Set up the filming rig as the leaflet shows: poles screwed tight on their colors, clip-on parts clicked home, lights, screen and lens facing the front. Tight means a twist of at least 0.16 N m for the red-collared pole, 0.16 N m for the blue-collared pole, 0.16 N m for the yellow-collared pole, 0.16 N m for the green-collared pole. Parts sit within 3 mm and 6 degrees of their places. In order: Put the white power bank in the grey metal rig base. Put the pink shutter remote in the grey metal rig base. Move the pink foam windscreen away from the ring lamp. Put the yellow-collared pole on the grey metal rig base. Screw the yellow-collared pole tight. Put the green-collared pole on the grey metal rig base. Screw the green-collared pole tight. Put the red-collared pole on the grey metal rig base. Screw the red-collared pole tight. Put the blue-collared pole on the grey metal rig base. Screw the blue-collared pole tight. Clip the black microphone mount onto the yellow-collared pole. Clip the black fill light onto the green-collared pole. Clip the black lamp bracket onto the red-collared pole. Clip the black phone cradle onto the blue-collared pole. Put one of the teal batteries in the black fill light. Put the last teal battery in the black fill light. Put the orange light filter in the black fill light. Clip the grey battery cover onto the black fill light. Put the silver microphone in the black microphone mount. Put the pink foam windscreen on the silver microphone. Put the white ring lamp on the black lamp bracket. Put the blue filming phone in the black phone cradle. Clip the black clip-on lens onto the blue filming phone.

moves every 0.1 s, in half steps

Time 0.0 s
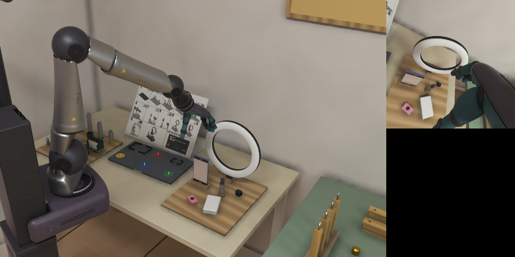C528 R504672572500600500579500562096t515488623i521606624m504606625r487607622l472604602e419576512

R499498499
B503504506
B510514519
R499500501 B520526537
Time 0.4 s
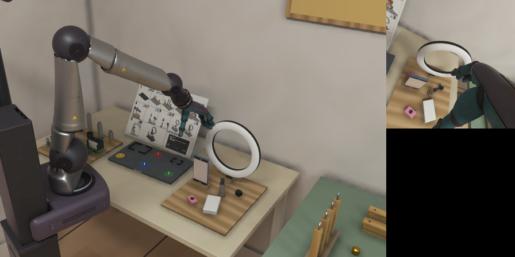C528 R501671579500600500576500565096t515488623i521606624m504606625r487607622l472604602e419576515

B527537552
B531544561
B532545562
B529541557
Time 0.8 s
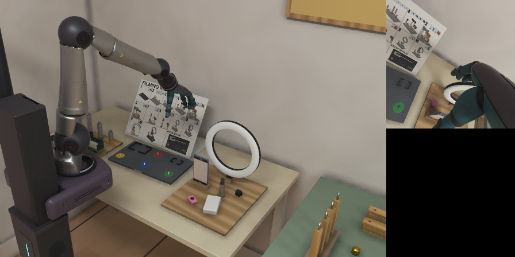C528 R487672616500600500565500576096t515488623i521606624m504606625r487607622l472604602e415576540

B522531544
B513519527
hold
hold
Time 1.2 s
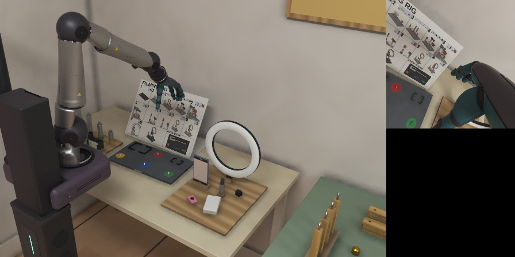C528 R475672635500600500558500581096t515488623i521606624m504606625r487607622l472604602e410576553

hold
hold
hold
hold
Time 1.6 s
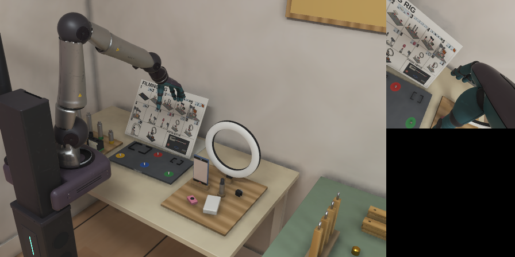C528 R476672634500600500558500581096t515488623i521606624m504606625r487607622l472604602e411576553

hold
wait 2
Ri501500500r500495501
Rm501500500r500472499l501485506
Ri502500500m502500500r501440477l505454502
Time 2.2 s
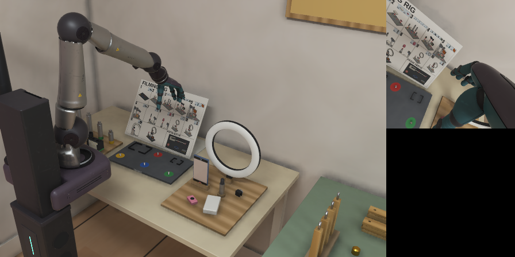C528 R476672634500600500558500581096t515488623i522605624m505606625r487587622l473594607e411576553

Rr502442452l507437477
Rr505468448l506454454
Rr502494469l504484460
Rr500500489l501499482
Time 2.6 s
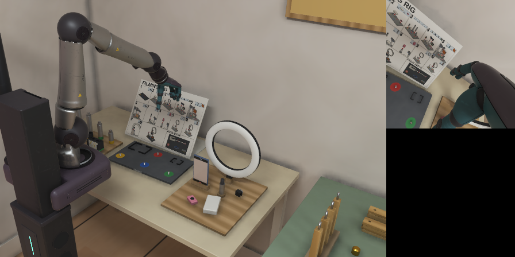C528 R476672634500600500558500581096t515488623i523606624m506606625r490540568l478539564e411576553

Rl500501494
R502502495t500509501i500488501m500491500r500500499l501500496
R510512484500504500500t500512501i500486501m500488500
R520522469500508500500t500510501i501492500m500488500
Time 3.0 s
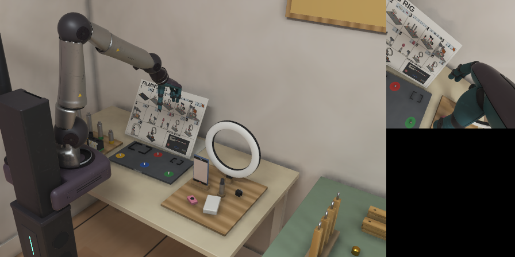C528 R477673633500600500559500581082t515498624i523593625m506597625r490540566l479539560e411576553

R529534456500514500500t500505500i501497500m500495500
R537542445500518500500t500503500m500499500
R543550435500526500500t500510501i500494501m500497500r500500498l500500499
R548556428500530500500t500503500i500499500m500498500r500500499
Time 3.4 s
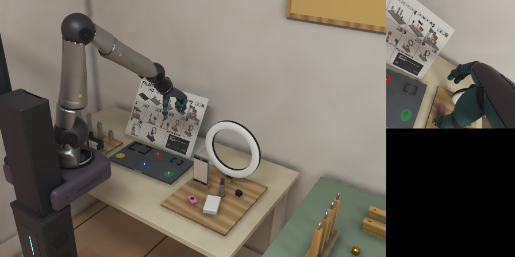C528 R483680624500600500569500573071t515505625i524589626m506592625r490540565l479539559e414576553

R551560424500534500500t500508500i499496500m500495500r500500498l500500498
R551560424500538500500t500496499i500502499m501500500r500500501l500500501
R551558424499540498500t500496500l500500501
R548556428499540498500i500503500m500502500
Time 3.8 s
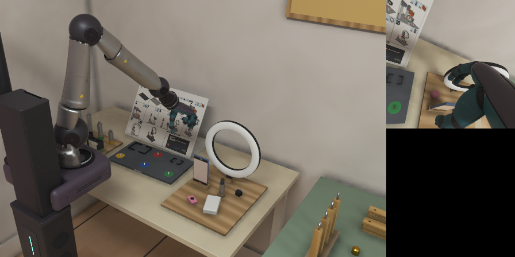C528 R492691611500600500583500556073t515503624i524591625m507591625r490540566l479539560e418578556

R548556428499542498500
R548556428499542498500
R548556428499542498500
R550556427499542498500
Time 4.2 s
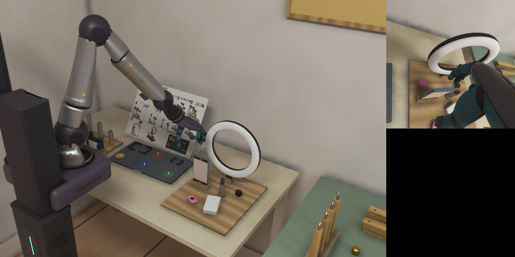C528 R500701599500600500594500533074t515502625i524592626m506592625r490540566l479539560e423580566

R550556427500542500500
R550556427500542500500
R547558426499542498500
R547560426499540498500
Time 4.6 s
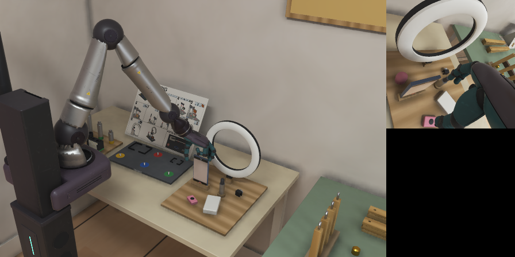C528 R508710588499600500599501512074t515502625i524592626m506592625r490540566l479539560e431586575

R550562427499540498500
R550566427499536498500
R547570429500532500500
R543572435500528500500
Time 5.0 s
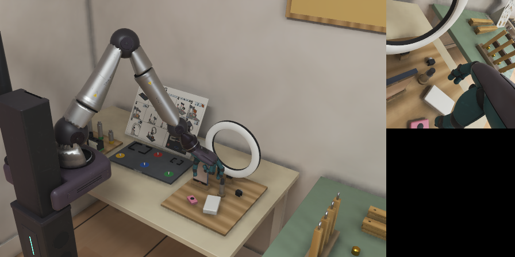C528 R518723574500600500599500488074t515502625i524592626m506592625r490540566l479539560e443595583

R538572442500524500500
R531570455499518498500
R521564467499512498500
R512556476
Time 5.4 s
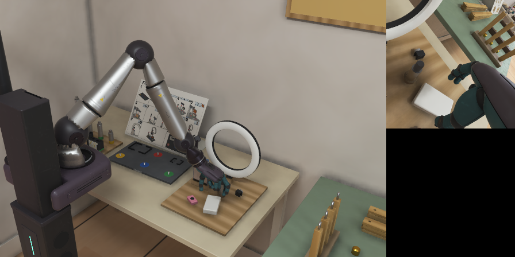C528 R523735567500600500597500477074t515502625i524592626m506592625r490540566l479539560e455605585

R506546486500504500500
R503534492
R500520496
R499508498
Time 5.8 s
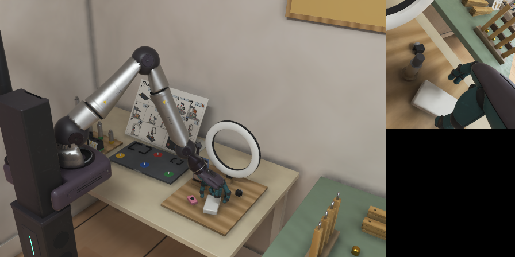C528 R524741565500600500597500476074t515502625i524592626m506592625r490540566l479539560e459610585

hold
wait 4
R499496498
hold
hold
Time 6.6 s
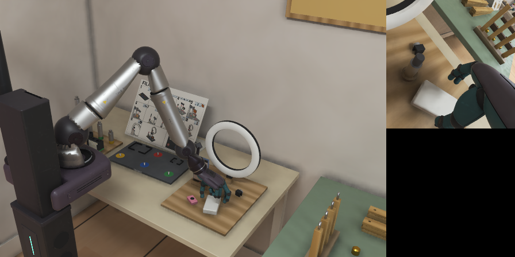C528 R524740565500600500597500476074t515502625i524592626m506592625r490540566l479539560e460610585

hold
R495510503
R494520505500502500500
R493532508
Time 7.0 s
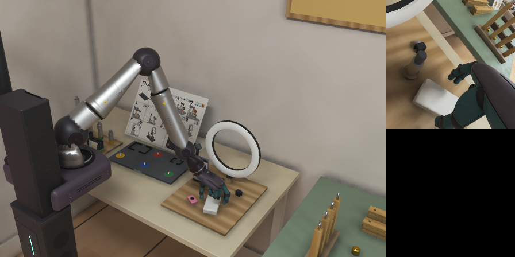C528 R523743566500600500597500476074t515502625i524592626m506592625r490540566l479539560e460612586

R496534506
R496532502
R497526499
R497516499
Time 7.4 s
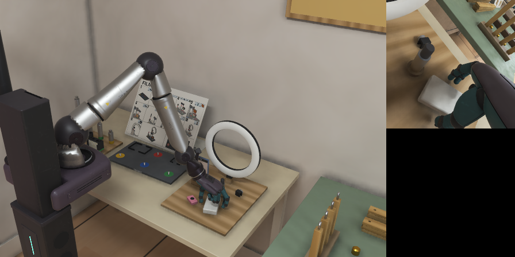C528 R523748566500600500597500475074t515502625i524592626m506592625r490540566l479539560e462616588

hold
hold
Rt500504500i500496500m500495500
hold
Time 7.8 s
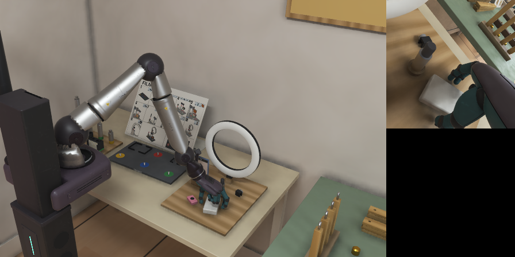C528 R523749567500600500597500475070t515504625i523589626m506589625r490540566l479539560e463617588

Ri500496500m500495500
Rt500504500i500496500m500495500
Ri500496500m500495500
Rt500503500i500496500m500495500
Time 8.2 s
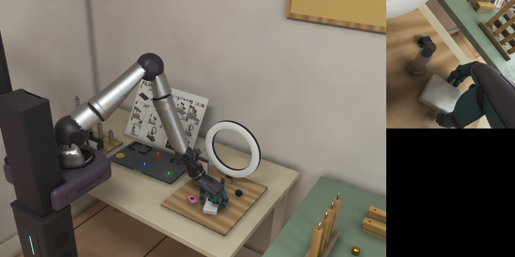C528 R523749567500600500597500475060t515508625i523584626m506583625r490540566l479539560e463617588

Rt500503500i500495500m500495500
Rt500503500i500495500m500495500
Rt500504500i500495500m500495500
Rt500504500i500495500m501500500
Rt500499500i500495500m500501500
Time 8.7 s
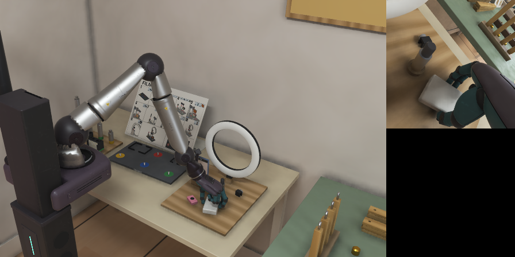C528 R523749567500600500597500475053t515511625i523578626m506579626r490540566l479539560e463617588

Rt500503500i500499500m500497500
Rt500512499i500495499m500493498r500500498l500500498
Rt501520497i499492498m500490497r500500497l501500497
Rt501522497i499491498m500490497
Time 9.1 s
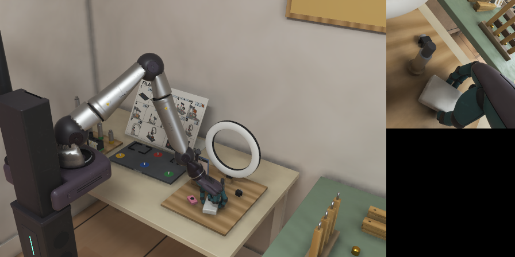C528 R523749567500600500597500475050t515512625i524577625m506577625r490540564l479539558e463617588

R499494498t501522497i499490499m500489498r500500497l501501497
R499488498i499489499r500500497
R499478498l500500498
R499472498r500500497l500500498
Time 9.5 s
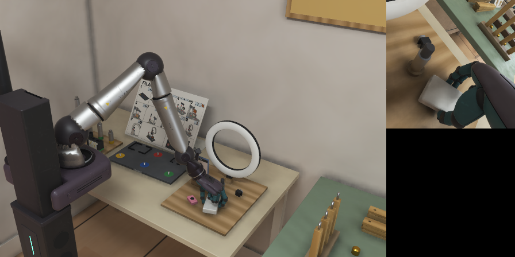C528 R523747566499600500597500475050t515512625i524577625m507577626r491540561l479540555e462616588

R498468501
R497466499m499489497r500501497l500501498
R497468499
R499472498
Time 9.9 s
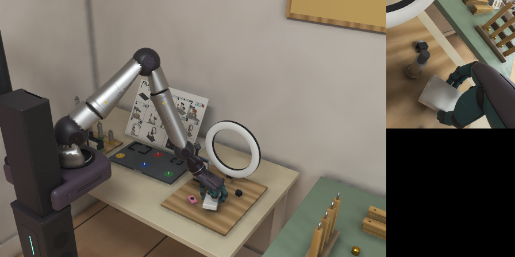C528 R523742567500600500597500475050t515512625i523577626m506577626r491541558l479540553e459612587

Rt502522496r499501499l500501499
hold
R499496498
Rr500501499l500501499
hold
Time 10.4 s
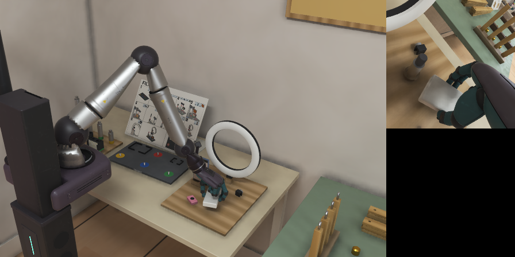C528 R523740566500600500597500475050t515512624i523577626m506577626r490542556l478542551e458610587

hold
R489490510500498500500
R478484523500494500500
R460482541500490500500
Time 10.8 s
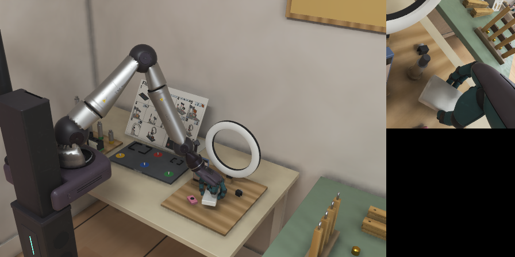C528 R521739569499600500597500477050t515512624i523577626m506577626r490542556l478542551e457609588

R443486552500488500500
R425490559500482500500
R409494560500478500500
R400496558500474500500
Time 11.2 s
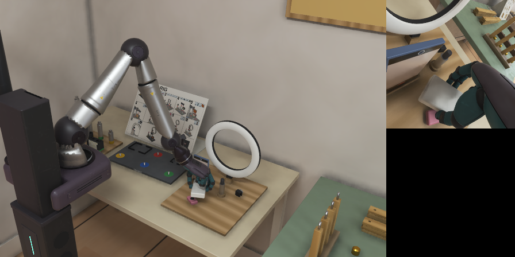C528 R508737579500600500599500488050t515512624i523577626m506577626r490542556l478542551e449605593

R393498555500472500500
R392498553500472500500
R392498549500470500500
R393496550501468502500
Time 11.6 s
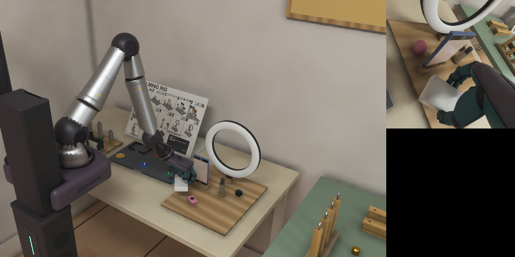C528 R490737588500600499600500505050t515512624i523577626m506577626r490542556l478542551e441602597

R396496551501466502500
R400498556503466501500
R405498560502466499500
R413498567500464500500
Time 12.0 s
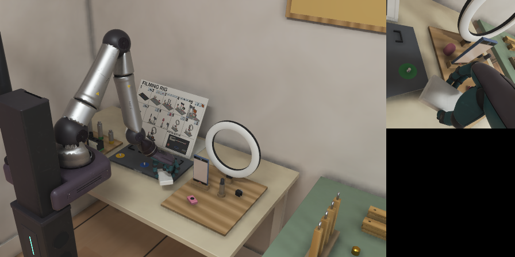C528 R473737599500600500597500525050t515512624i523577626m506577626r490542556l478542551e433600601

R419498573500464500500
R428498582501464502500
R436498589501464502500
R447496597501464502500
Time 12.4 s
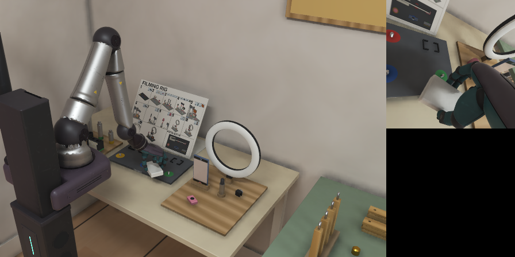C528 R461737613500600500589500546050t516512624i523577626m506577626r490542556l478542551e424599605

R456496602500466500500t500521497r500501499
R463496607502466499500e457502518
R468498609501468502500e464506518
R472498611501468502500e472508516
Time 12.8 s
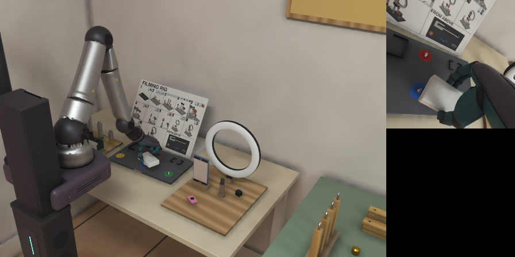C528 R454737632500600500578500563050t515512624i523577626m506577626r490543555l478542551e416599608

R475496614501470502500e479510515
R475496617502472499500e481512516
R474496615502472499500e482516518
R470496612502474499500e483518520
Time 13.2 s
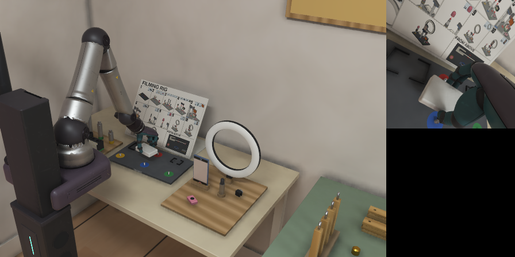C528 R450737653500600500566500575050t515512624i523577626m506577626r490543555l478542551e412602611

R467498607500476500500e482522523
R464502597501480502500e482524525
R465506585501482502500e482526527
R466512569502486499500e482528527
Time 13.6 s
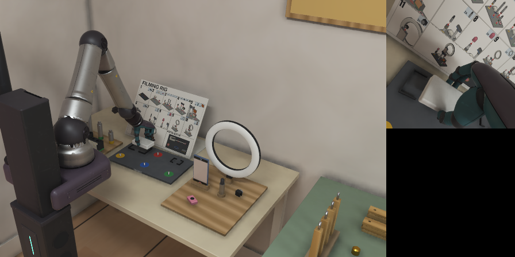C528 R444738670500600500556501583050t515512624i523577626m506577626r490543555l478542551e409605615

R469518554502490499500e484530526
R477524534502494499500e490530523
R485524519e495526521
R493516508e500518513
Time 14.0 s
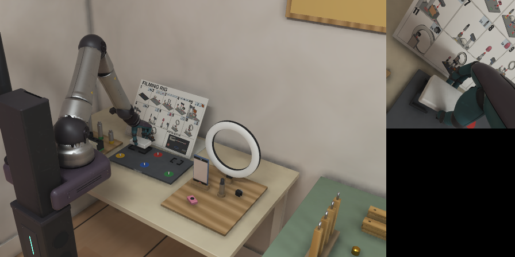C528 R440742676500600500553500585050t515512624i523577626m506577626r490543555l478542551e407610619

R496506502500498500500e501508506
Re501504502
hold
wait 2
R501498497
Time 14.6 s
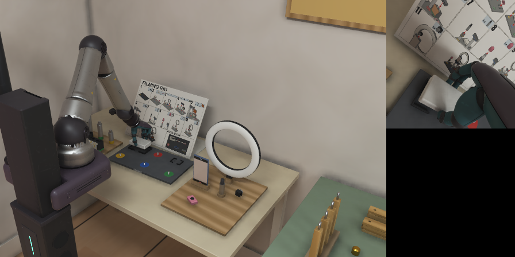C528 R440743676500600500553500585050t515512624i523577626m506577626r490543555l478542551e407611620

hold
R503498496
hold
Rt502522497
hold
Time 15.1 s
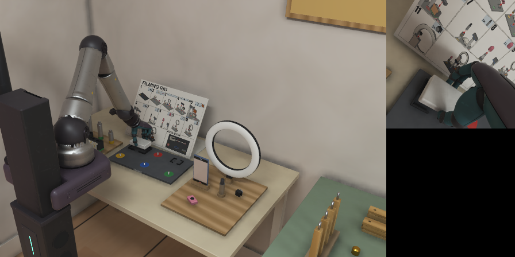C528 R440743676500600500553500585050t515512624i523577626m506577626r490543555l478542551e407611620

hold
R499500494505500493500
R498504492509500486500
R497508490511502481500
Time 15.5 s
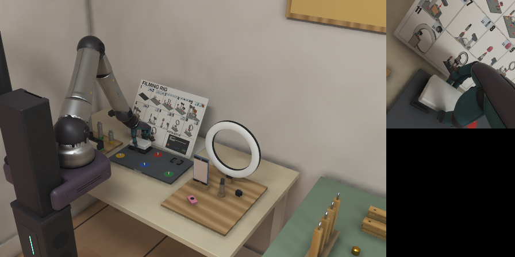C528 R440743676503600502552496585050t515512624i523577626m506577626r490543555l478542551e405612621

R498508492511502481500
R499508494509502486500
R500508496505500493500
R498506496
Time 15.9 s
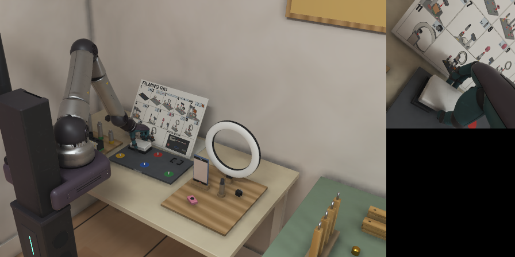C528 R440745675512599507552487584050t515512624i523577626m506577626r490543555l478542551e398616624

R497502499e487508505
R496498500
R496498500
R499498498501500502500
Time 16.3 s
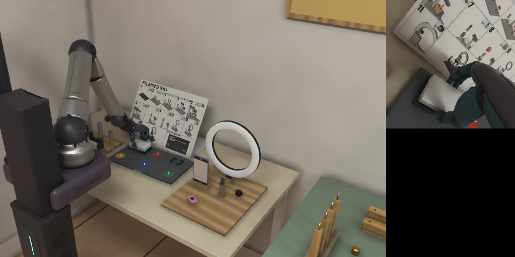C528 R439746676512599507552487584050t515512624i523577626m506577626r490543555l478542551e396617624

R501500497503500505500
R504502495506500508500
R504502495506500508500
R501500493
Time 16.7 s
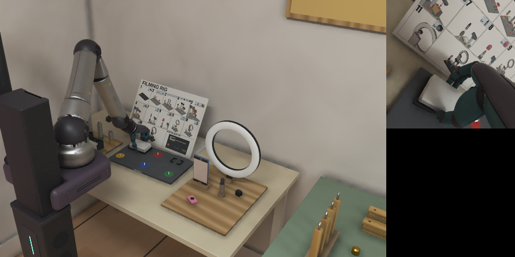C528 R440746675508599510553487584050t516512624i523577626m506577626r490543555l478542551e400616624

R498498492502500504500
R499498494497500504500
R501500497494500505500
R504502498490500507500
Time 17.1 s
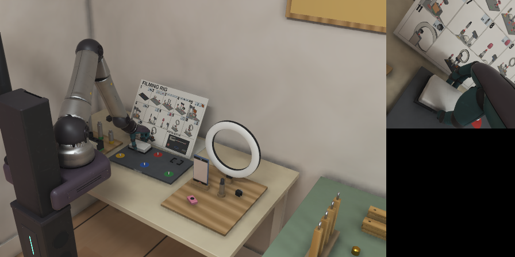C528 R439747675506599508553490584050t515512624i523577626m506577626r490543555l478542551e403616624

R503504501490500507500
R503504501488500508500
R504504503488500508500
R503502501
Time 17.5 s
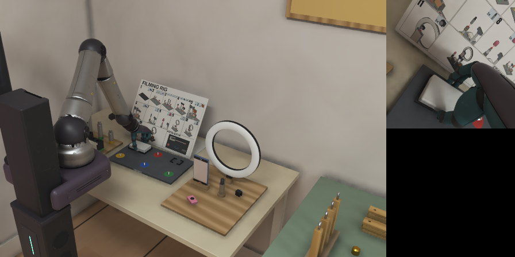C528 R440748675501600501553498585050t515512624i523577626m506577626r490543555l478542551e406615623

hold
R501498497498500501500
hold
hold
hold
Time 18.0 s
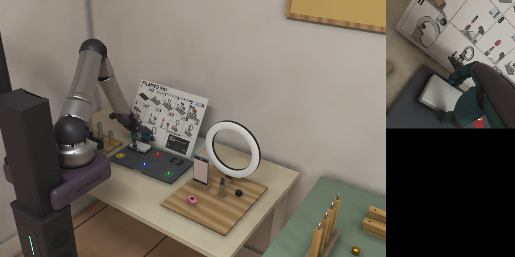C528 R440748675501600500553500585051t515511624i524577626m506577626r490543555l478542551e406615623

Rt500511499i500495499m500494499
Rt499500500i500499500m500499500
Rt500498500i500502500m500502500
Rt500496500i500504500m500504500
Rt500491500i500511500m500511500r500499502l500499501
Rt500493500r500498506l501498505
Rt500498500i500506500r500499504l500498503
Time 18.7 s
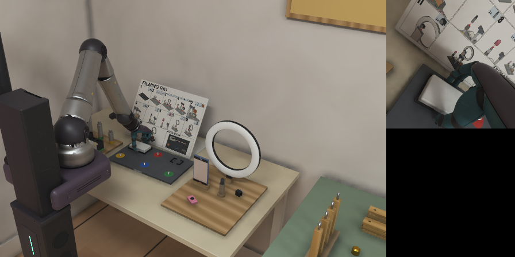C528 R440748675501600500553500585069t515504625i524587626m506587626r490542558l478541553e406615623

Rm500501500r500497504l501498505
R502496499r500499505l500499504
R502492499
R501486497r500501503l500500502
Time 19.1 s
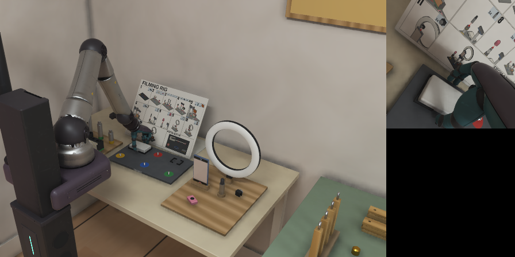C528 R440747675501600500553500585069t515505625i524588626m506588626r490540564l478539558e406615623

R501480497r500500502
R499476498l501500501
R499474498
R499478498
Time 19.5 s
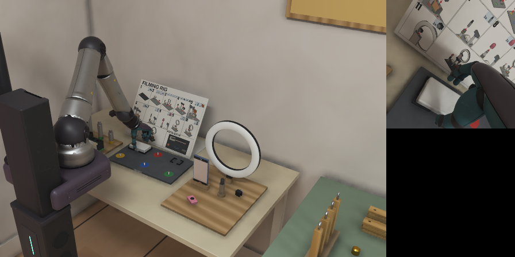C528 R440744675501600500553500585069t515505625i524588626m506588626r490540566l479539559e406612621

R501482497
R501488497
hold
hold
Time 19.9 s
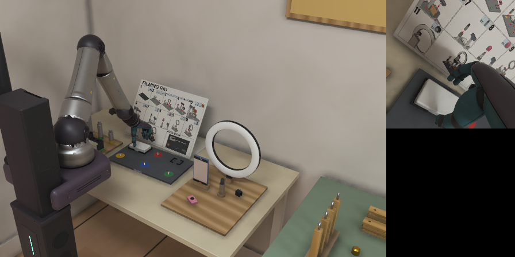C528 R440742675501600500553500585069t515505625i524588626m506588626r490540566l479539559e405611620

hold
R505484488t500505500i500495500m500495500
R512472476500502500500t500510500i500490500
R520466451500504500500m500495500
